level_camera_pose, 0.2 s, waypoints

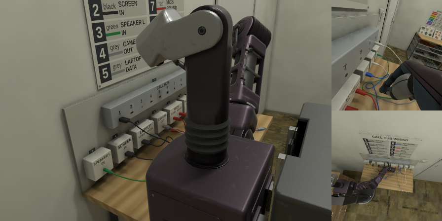R 93 355 1024, -31 91 27, 66 0 75, 0, tips 7 41 102, 16 35 103, 5 37 60, -8 34 53, -18 33 48. Base. Camera 1422, -2 40 92, 100 5 0
R523589506469591527566500575000t500500500i500500500m500500500r500500500l500500500 B500500500

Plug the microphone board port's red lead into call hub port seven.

R523594502469591527567501574002t504486502i499516503m500500501r500500502
